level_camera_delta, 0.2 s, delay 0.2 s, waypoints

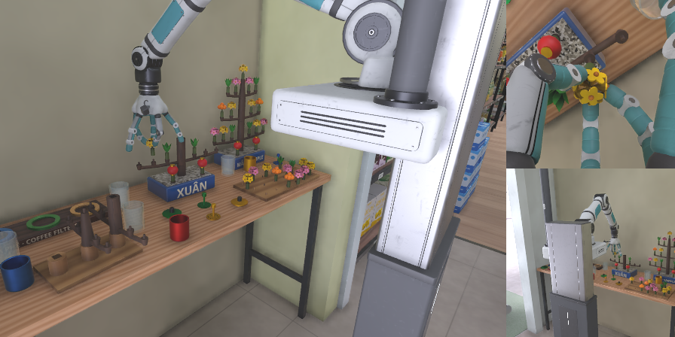R -309 302 1033, 0 100 0, -70 0 72, 24, tips 0 -19 145, 89 -29 145, 12 17 145, -12 17 145, -89 -29 145. Base. Camera 500, 2 34 94, 100 -5 0

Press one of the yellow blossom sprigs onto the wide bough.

R500508500500500500486t500526482i500500500m484480483r515480485l500500500 B500500500
